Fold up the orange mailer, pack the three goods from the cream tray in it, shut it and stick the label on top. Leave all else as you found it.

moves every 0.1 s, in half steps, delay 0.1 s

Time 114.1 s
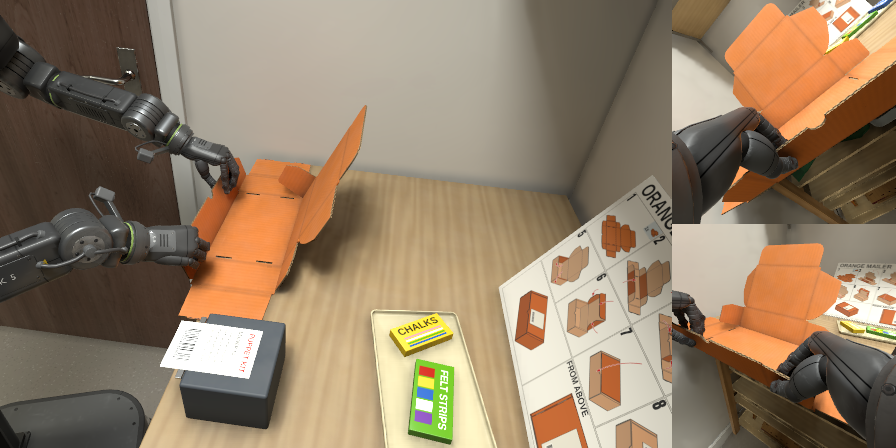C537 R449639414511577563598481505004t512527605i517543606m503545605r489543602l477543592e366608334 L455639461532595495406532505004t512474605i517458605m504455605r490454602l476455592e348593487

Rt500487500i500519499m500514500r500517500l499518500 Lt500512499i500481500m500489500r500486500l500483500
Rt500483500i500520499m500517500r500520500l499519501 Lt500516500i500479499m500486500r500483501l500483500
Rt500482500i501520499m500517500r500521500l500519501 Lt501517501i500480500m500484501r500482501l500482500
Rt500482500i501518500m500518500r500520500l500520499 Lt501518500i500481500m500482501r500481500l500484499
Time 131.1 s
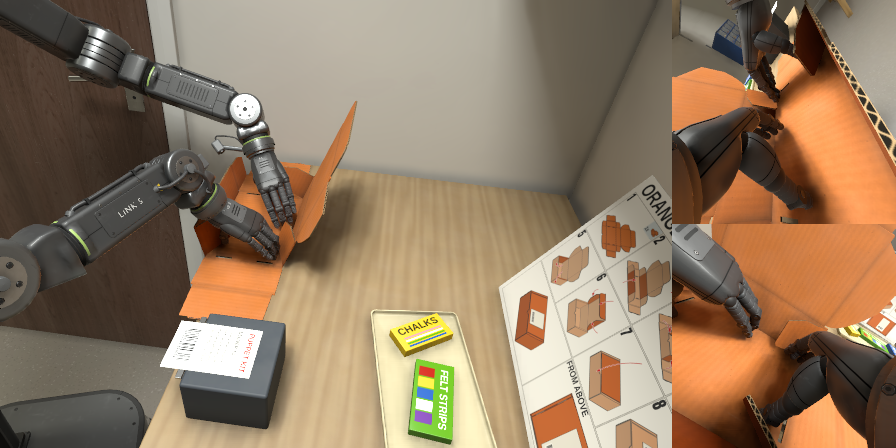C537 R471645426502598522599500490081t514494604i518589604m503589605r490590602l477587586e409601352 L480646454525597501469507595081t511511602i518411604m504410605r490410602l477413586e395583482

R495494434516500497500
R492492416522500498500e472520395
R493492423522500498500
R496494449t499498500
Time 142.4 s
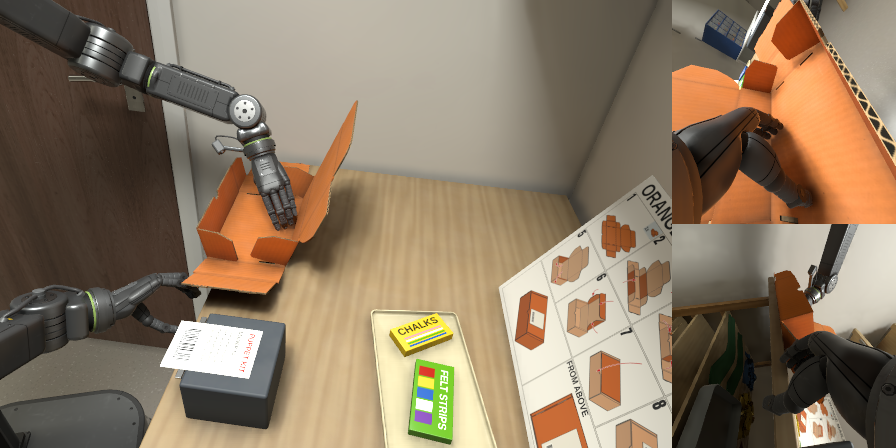C537 R449650389575565508526459587050t513508605i518570605m503571606r490570603l477573592e397596299 L480647454523597507468501595081t511510602i517410604m503409605r490410602l477413586e395583483

R508432522499488506500r499501499 Li500502500
R512430524501486507500r499502499
R520430527502482509500e552470485 Li501502500
R526428528503480510500e565464487 Li501504501m501502500
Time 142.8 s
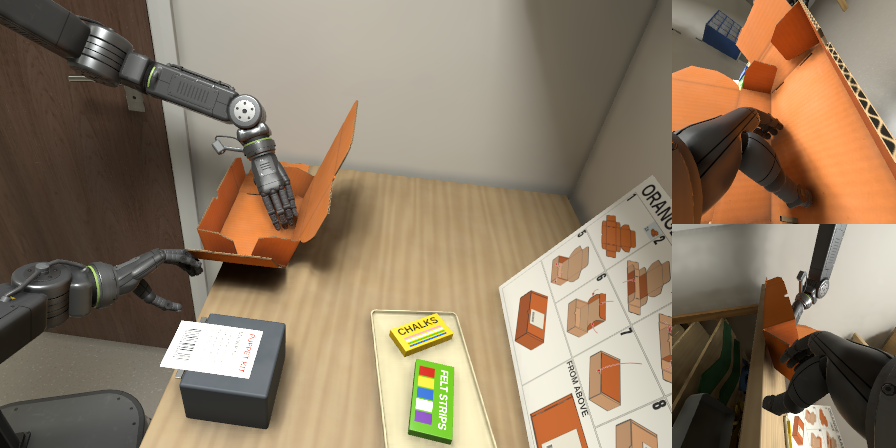C537 R451640393572568513522460589050t513508605i518570605m503571606r490570602l477573592e402592297 L480647454523597506468501595081t511510602i517411603m503410605r490410602l477413586e395583483

R530430530506478510500e570460491 Li501506502
R530430530505478512500 Li501508503
R531432534506478510500r500499501 Li501510503m501502500
R535446541506474510500 Li501510503
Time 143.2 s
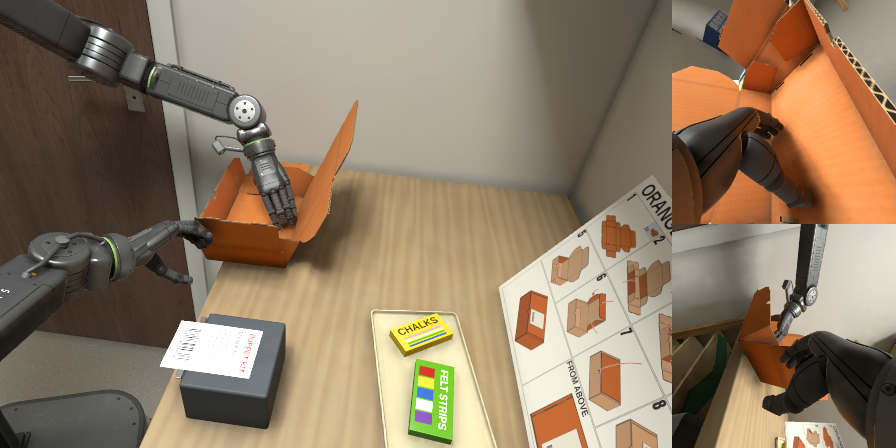C537 R455629397566571522514459590049t513508605i518570605m503570605r489572602l477573592e413585295 L480647454524597506468502595081t511510602i517412604m503411605r490410602l477413586e395583483

R539464553506468510500 Lm501500500
R543476561508464509500 Li501511502m500499500
R542484559506466508500m500502500 Li501512502
R516492526503486503500 Li501512503m499499500
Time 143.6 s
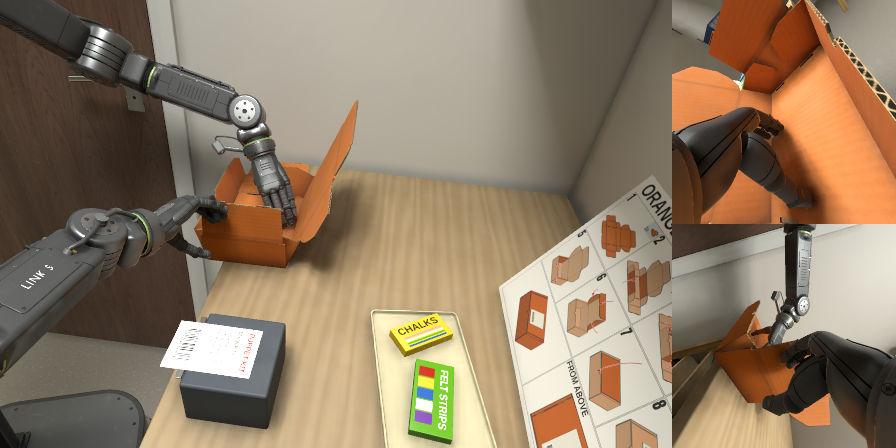C537 R461623406558574535501456590049t513508605i518570605m503570605r489571602l477573592e424580300 L480646454524597506468502595081t511511602i517413604m504411605r490410602l477413586e395583483

R491500486499508498500m500502499 Li501513503
R466508456496526495500
R458514441495534494500 Li501511502
R461520447494530492500m500501500
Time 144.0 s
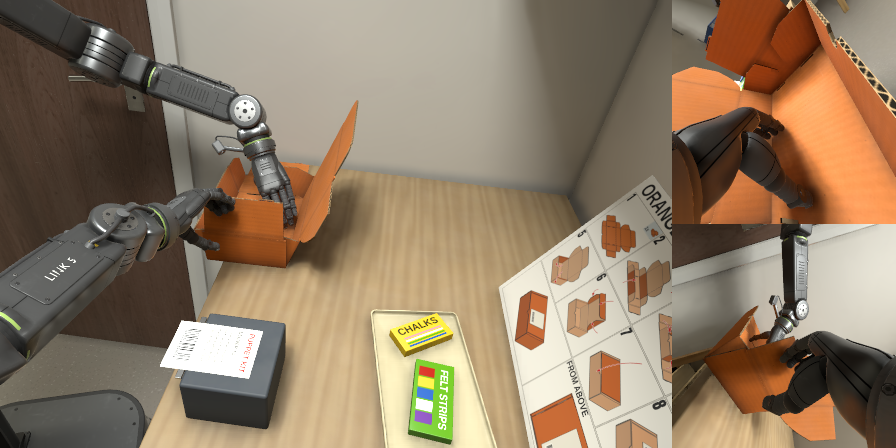C537 R460623405559574534503456590050t513508605i518570605m503571605r489571602l477573592e419582297 L480646454524597505469502595081t512511602i517414605m503411605r490410602l477413586e395583483

R467528457495524491500e445524481
R475532466495518491500e451522489
R477534472496514493500m500500501e457520492
R485524482
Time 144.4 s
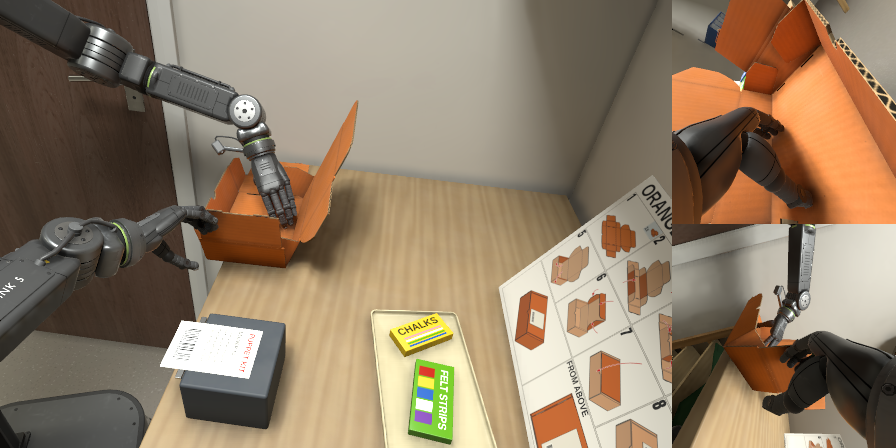C537 R455627397566572524513458590050t513508605i518570605m503572605r489571602l477573592e411586294 L480646454524597505468503595081t512510602i517414605m503411605r490410602l477413586e395583483

R489514491
Rm500499500
R497502500500502500500
hold
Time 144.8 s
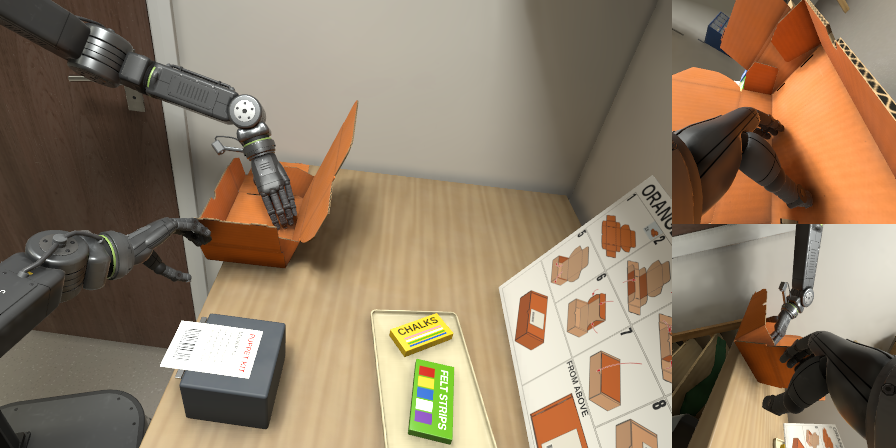C537 R454629395567571522515459590050t513508605i518570605m503571605r489571602l477573592e409587294 L480646454524597505468503595081t512510602i517414605m503411605r490410602l477413586e395583483

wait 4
Rm501500500
hold
Li502511502
hold
Li502511503
Rm499500500
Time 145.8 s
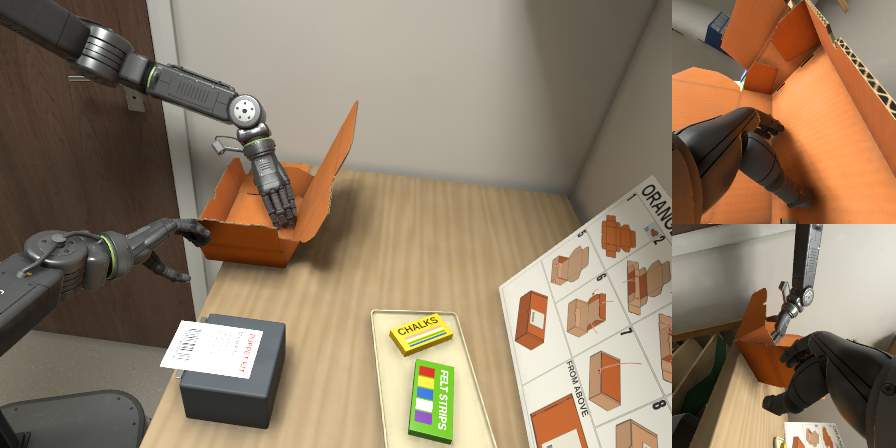C537 R454629395567571521516458590050t513508605i518570605m504570605r489571602l477573592e408587294 L480646454524597505468503595081t512510602i517414605m503411605r490410602l477413586e395583483

hold
Li502510502
R491500502 L496506501t502487504i501508502m500504500r500504500l500503502
R466502503 L494490502t501483503i500510501m500510500r500510500l500508504
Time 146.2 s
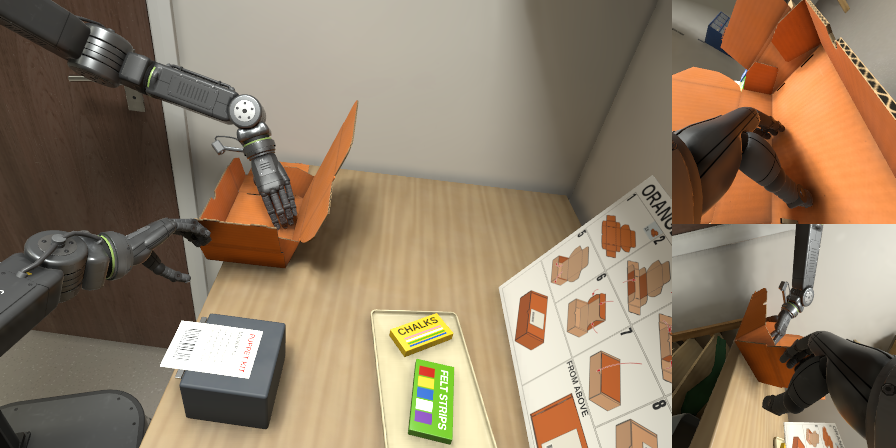C537 R453629395567571521515458590050t513508605i518570605m503570605r489571602l477573592e408587294 L480646454524597505468503595081t512510602i517415605m503411605r490411602l477414587e395583483

R440504503 L495470504t501481502i500512500m500512500r500511500l500510505
R420508504497500500500 L494448505499504496500t501485501m500512500r500511500l500510504
R417514510493500501500 L495424509497508490500t501491499i500507499m500512500r500511500l500511502
R428530526481498505500 L490406516495514481500t500491500i500509500m500512500r500511500l500511501e474472547
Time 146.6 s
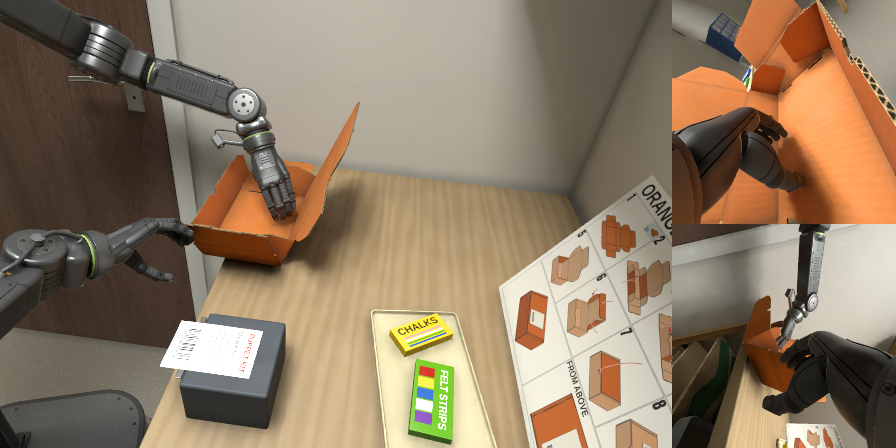C537 R444631396567571520516460590050t513508605i518570605m503570605r489571602l477573592e403589293 L480640455525597505470503595052t513492605i517427606m503426605r490425602l477426592e393581486

R444544542468498509500 L489400525495520478500t500497500i500510500m500511500r500511500l500504500
R457556554459496511500 L493408532499526477500t500497500i500504500m500505500r500505500l500504500
R463560559456496513500e536536590 L498428538506528482500t500497500i500504500m500504500r500505500l500503500
R469556563458496512500 L507454546518530487500r500503500
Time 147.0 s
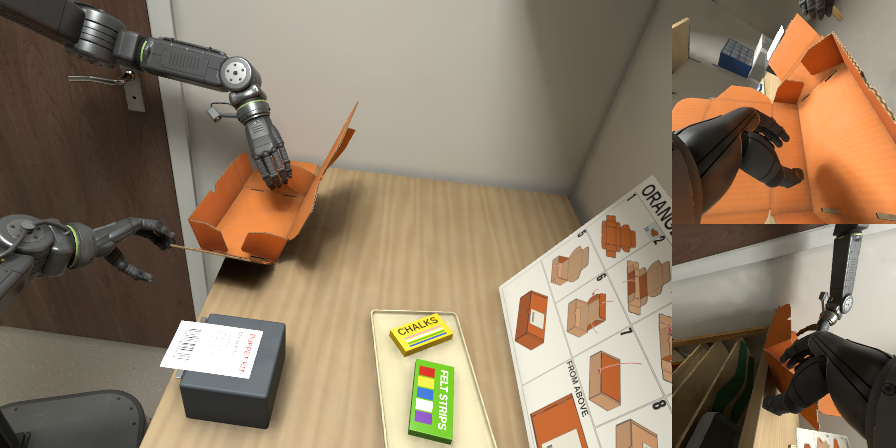C537 R436639403564577507516478596050t513508605i518570605m503570605r489571602l477573592e405595303 L479626459537593500482507598039t513487605i517435606m503436605r490434602l477434592e389576493

R479548565463498512500 L514478551528530493500t500493499i500505499m500503499
R500530568475498508500 L516492554536532496500t500501500i500501500m500501500l500499500
R519514573 L518498556538532499500t500501500l500500499
R534504578 L518500556540530498500t500502500
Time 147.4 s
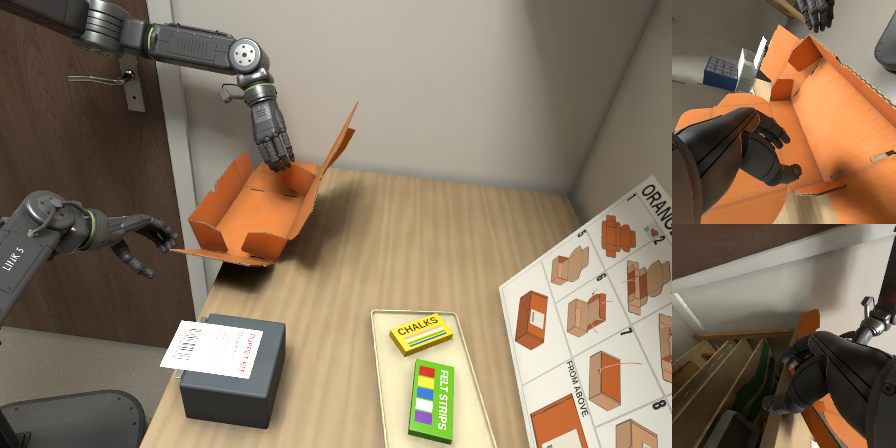C537 R434645413560580495516494599050t513508605i518570605m503570605r489571602l477573592e409599318 L482623468540591509499491600034t513484604i517438606m503438605r490437602l477435592e393572494

R536500571 L517502551537528498500l500501500
R527498551 L510500534526518499500
hold
hold
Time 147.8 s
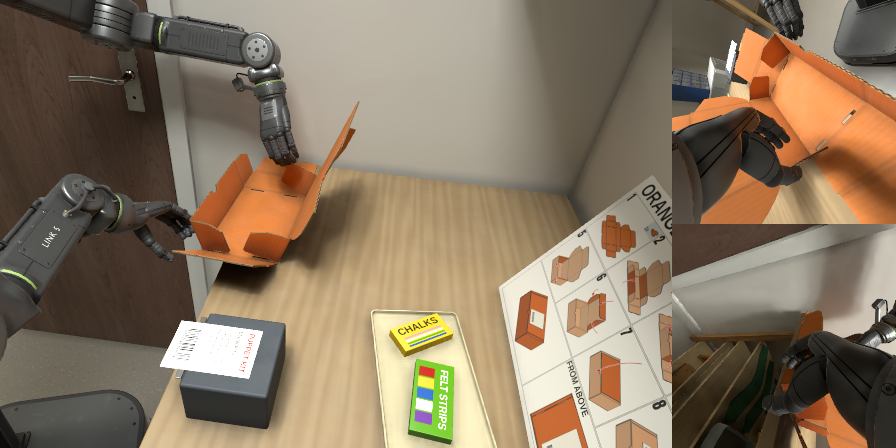C537 R439645423560580495515495599050t513508605i518570605m503570605r489571602l477573592e412600328 L484623475542589518511475596034t513484604i517438606m503438605r490437602l477435592e397569493

L499498498
hold
hold
hold
